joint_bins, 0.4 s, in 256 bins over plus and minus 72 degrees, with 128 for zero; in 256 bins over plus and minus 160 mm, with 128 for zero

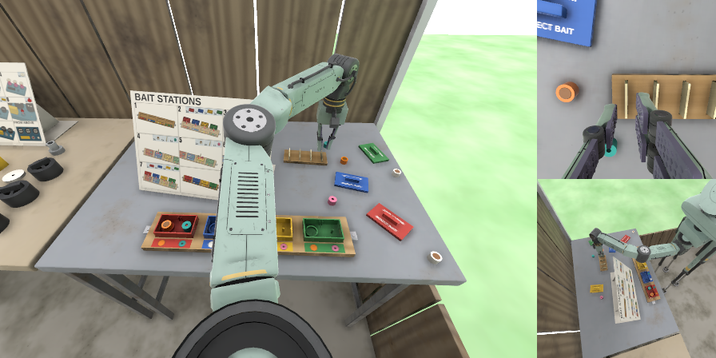R joints 0 103 94 56 -103 -94 -40, 805 -315 72, -1 0 -100, 28 96 0, 20. Torso joints 613. Base. Camera 235 -14 524, 69 -12 -72, -17 -98 0

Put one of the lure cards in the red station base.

127 124 129 131 131 131 126 43 128 128 128 128
